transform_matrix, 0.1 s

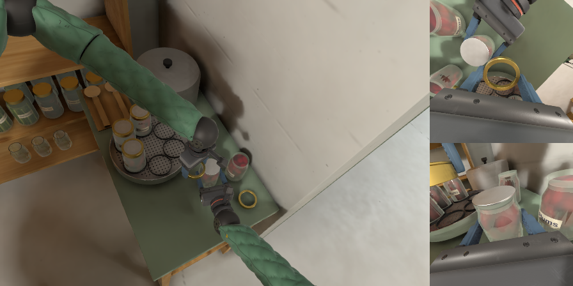R 817 -9 881, 58 80 -17, 81 -59 0, 76. L 752 20 985, 0 0 -100, -99 14 0, 72. Base. Camera 374 -191 1811, 51 22 -83, 61 -78 16
right matrix: 0.102 0.810 0.578 0.817 0.135 -0.587 0.798 -0.009 0.986 -0.004 -0.169 0.881; gripper: 0.076
left matrix: -0.144 -0.990 -0.004 0.752 -0.990 0.144 0.003 0.020 -0.002 0.004 -1.000 0.985; gripper: 0.072
base: 0.000 0.000 0.000

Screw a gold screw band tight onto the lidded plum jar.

right matrix: 0.104 0.810 0.577 0.817 0.137 -0.587 0.798 -0.010 0.985 -0.004 -0.172 0.880; gripper: 0.066
left matrix: 0.022 -1.000 0.000 0.797 -1.000 -0.022 0.002 0.001 -0.002 0.000 -1.000 0.999; gripper: 0.062
base: 0.000 0.000 0.001
